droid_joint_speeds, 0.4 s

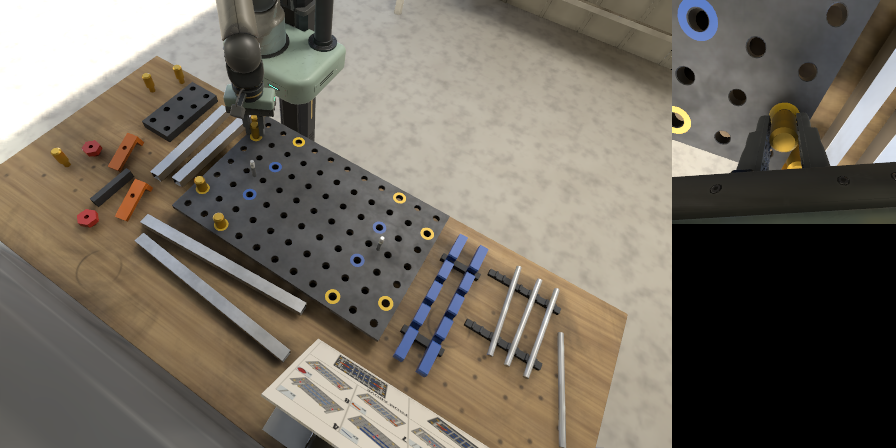R joints -17 17 20 130 -10 34 16, 345 217 65, 0 0 -100, 50 -87 0, 23. Torso joints 520. Base. Camera 837 715 807, -44 -21 -87, -54 84 7

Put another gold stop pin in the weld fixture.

[-0.02, 0.04, -0.02, 0.01, -0.03, -0.05, 0.03, 1.00, 0.000, 0.000, 0.000, 0.000]
